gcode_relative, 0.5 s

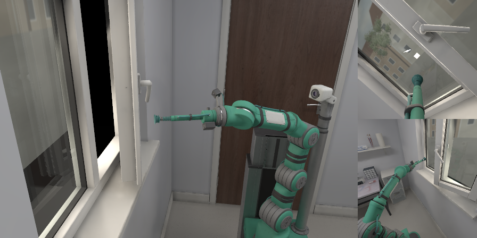R 330 -501 1381, 35 -94 3, -74 -30 -61, 40. Camera 1185 -314 1754, -91 -12 -39, -13 99 1

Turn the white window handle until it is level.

G91 G1 X-29.8 Y16.5 Z10.5 A4.5 B1.7 C-5.8 S40.0
